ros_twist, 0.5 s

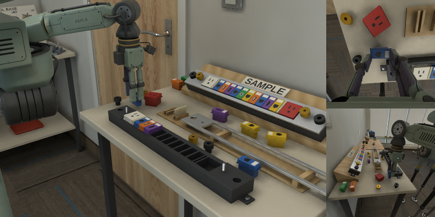R 567 114 62, 0 0 -100, -9 -100 0, 43. Base. Camera 51 -738 438, 55 73 -40, 80 -61 -2

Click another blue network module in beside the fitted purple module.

twist: {linear: {x: -0.063, y: -0.225, z: 0.083}, angular: {x: -0.01, y: 0.00, z: 1.60}}
gripper: {position: 0.034}
cmd_vel: {linear: {x: 0.000, y: 0.000}, angular: {z: 0.000}}
